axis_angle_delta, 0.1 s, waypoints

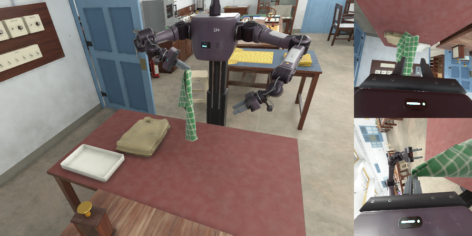R 533 -15 546, -9 88 -47, 5 -47 -88, 2. L 539 244 345, 17 -81 -56, 98 21 0, 40. Base. Camera 1503 364 932, -75 -36 -55, -39 92 -7

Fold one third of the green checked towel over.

right position: -0.8 0.1 -0.1; rotation: -0.01 0.02 1.00 6.6; gripper: 0.0
left position: -0.4 -1.3 -0.8; rotation: -0.96 -0.26 -0.01 5.4
base: 0.0 0.1 0.0
